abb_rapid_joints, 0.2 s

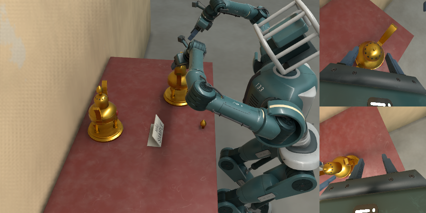R joints 142 72 -110 113 -87 89 43, 448 -353 253, 53 -5 -85, -8 -100 1, 52. L joints 113 9 -92 93 -88 56 33, 464 -148 198, 36 -53 -77, -83 -56 0, 78. Torso joints 252. Base. Camera 279 1133 1021, 17 -75 -64, -98 -22 0
T_ROB_R: MoveAbsJ [142.0,72.1,-109.6,113.2,-87.0,89.2,43.3], vmax, fine, tool0;
T_ROB_R: g_MoveTo 52.2;
T_ROB_L: MoveAbsJ [112.9,9.2,-92.0,92.7,-88.2,55.8,33.5], vmax, fine, tool0;
T_ROB_L: g_MoveTo 78.2;
Set_torso [251.7];
Set_base [0.0,0.0,0.0];

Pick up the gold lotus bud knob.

T_ROB_R: MoveAbsJ [139.8,68.3,-108.7,117.1,-84.1,89.0,48.4], vmax, fine, tool0;
T_ROB_L: MoveAbsJ [115.6,13.5,-89.3,96.4,-85.0,58.9,32.9], vmax, fine, tool0;
Set_base [0.0,-0.1,0.0];
